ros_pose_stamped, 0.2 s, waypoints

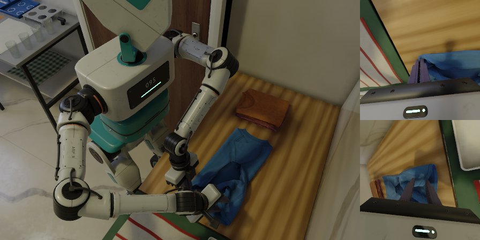R 538 -79 35, 18 59 -79, -22 -76 -61, 36. L 422 -121 20, 25 -5 -97, -7 99 -7, 4. Base. Camera 706 -500 1013, -42 49 -77, 77 64 -1
right_pose: {position: {x: 0.5379, y: -0.0788, z: 0.0351}, orientation: {x: -0.936, y: 0.133, z: -0.052, w: 0.320}}
right_gripper: {position: 0.0356}
left_pose: {position: {x: 0.4216, y: -0.1205, z: 0.0200}, orientation: {x: -0.040, y: 0.991, z: -0.031, w: 0.126}}
left_gripper: {position: 0.0036}
base: {forward: 0.0000, left: 0.0000, turn_left: 0.000}

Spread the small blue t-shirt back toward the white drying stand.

right_pose: {position: {x: 0.5398, y: -0.0719, z: 0.0342}, orientation: {x: -0.936, y: 0.133, z: -0.052, w: 0.320}}
left_pose: {position: {x: 0.4220, y: -0.1208, z: 0.0186}, orientation: {x: -0.041, y: 0.991, z: -0.030, w: 0.124}}
left_gripper: {position: 0.0049}
